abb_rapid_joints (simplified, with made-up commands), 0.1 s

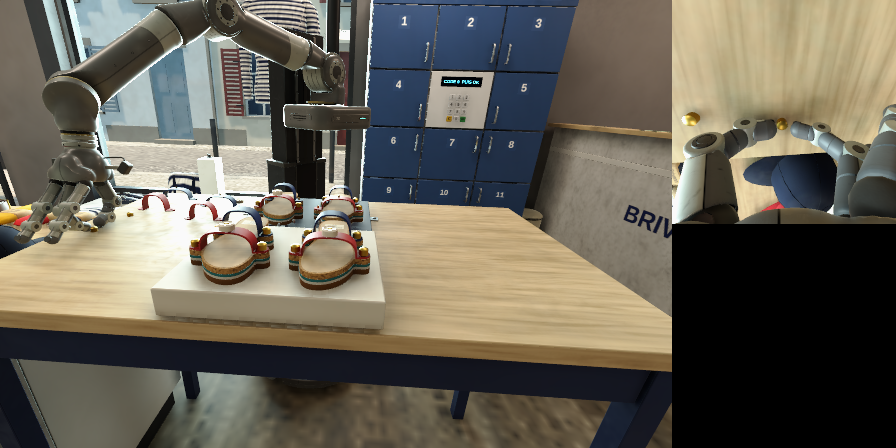R joints 91 69 2 58 -10 55 -59, 87 -742 10, 9 -10 -99, 65 -74 14, 16, tips 0 -21 158, 30 125 157, 0 18 161, -30 122 159. Torso joints 853. Base. Camera 932 -823 284, -65 67 -36, 71 70 3
MoveAbsJ [90.9,69.1,2.1,58.1,-10.0,54.8,-59.0], v10, fine, tool0;
g_MoveTo 16.2;
Set_thumb [0.0,-21.2,157.9];
Set_index [30.3,124.6,156.9];
Set_middle [0.0,18.3,160.5];
Set_ring [-30.3,122.2,159.3];
Set_torso [852.7];
Set_base [0.0,0.0,0.0];

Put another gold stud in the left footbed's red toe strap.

MoveAbsJ [90.9,69.0,2.1,58.2,-10.0,54.7,-58.9], v10, fine, tool0;
g_MoveTo 7.9;
Set_thumb [0.0,-16.7,157.9];
Set_index [30.3,124.6,157.0];
Set_middle [0.0,13.3,160.5];
Set_ring [-30.3,124.8,156.8];
